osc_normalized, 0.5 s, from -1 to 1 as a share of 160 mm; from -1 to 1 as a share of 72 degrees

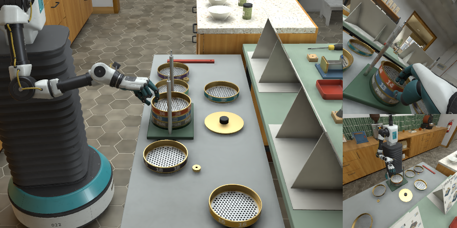R 514 -389 97, 50 -15 -85, 82 -25 52, 22, tips 15 28 124, 24 65 125, 6 65 125, -10 40 64, -21 39 58. Base. Camera 471 -1723 878, 7 84 -54, 99 -10 -2

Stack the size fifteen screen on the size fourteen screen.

[0.046, 0.414, 0.040, 0.003, -0.017, 0.225, 0.55, 0.000, 0.000, 0.000, 0.000, 0.000, 0.000, 0.000, 0.000, 0.000, 0.001, 0.006, 0.013, 0.000, 0.000, 0.000, 0.000, 0.000, 0.000]
